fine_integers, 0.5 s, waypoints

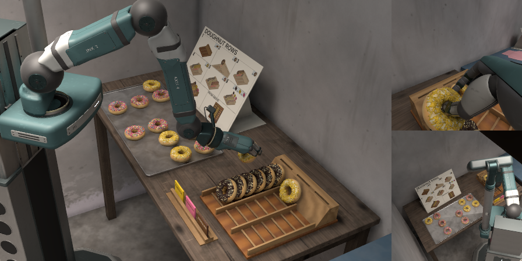R 626 218 940, 36 58 -73, 93 -32 21, 13, tips 15 27 125, 15 66 126, 7 44 65. Base. Camera 836 -1047 1903, -25 78 -57, 95 31 1
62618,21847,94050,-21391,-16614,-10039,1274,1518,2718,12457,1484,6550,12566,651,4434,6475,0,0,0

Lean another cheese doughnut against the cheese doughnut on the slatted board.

72629,16923,91462,-22027,-13958,-12091,0,1601,3359,12333,1563,5897,12427,648,4448,6485,-2,2,5
